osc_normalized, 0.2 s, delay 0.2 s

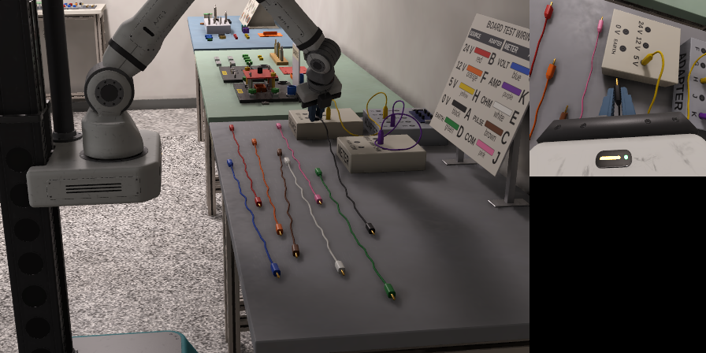R 588 163 86, 3 57 -82, 95 24 20, 11. Base. Camera 218 -1826 590, 11 94 -32, 99 -12 -1

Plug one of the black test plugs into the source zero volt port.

[0.001, 0.019, 0.148, -0.119, -0.141, 0.146, 0.99, 0.000, 0.000, 0.000]
